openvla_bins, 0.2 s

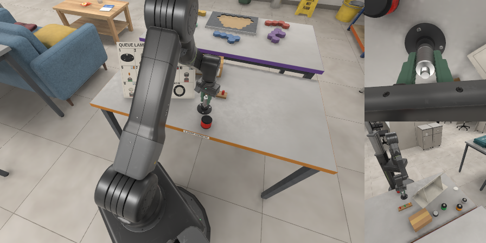R 125 -112 900, 0 58 81, -82 -46 33, 26. Base. Head -37 54. Camera 734, 0 -59 -81

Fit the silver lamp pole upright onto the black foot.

128 130 130 128 128 128 1 128 128 128 128 128
